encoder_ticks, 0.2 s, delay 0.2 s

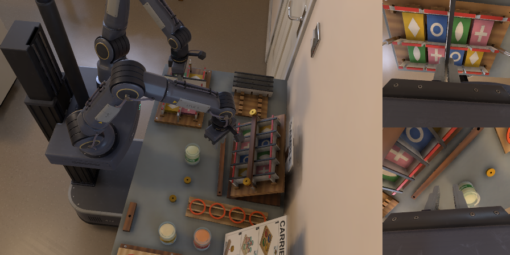R joints -26 38 -22 84 -7 63 52, 522 -150 131, 0 0 -100, -64 -76 0, 26. L joints -26 15 -10 123 -23 50 28, 344 154 113, 1 0 -100, -6 -100 0, 5. Torso joints 467. Base. Camera 482 -830 1245, -5 55 -83, 99 11 1
1751,2485,1796,3003,1968,2763,2634,26,1756,2216,1937,3451,1791,2615,2370,5,467,0,0,2048

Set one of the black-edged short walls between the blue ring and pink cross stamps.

1751,2485,1795,3004,1968,2762,2634,26,1762,2235,1933,3470,1783,2578,2377,0,467,0,0,2048
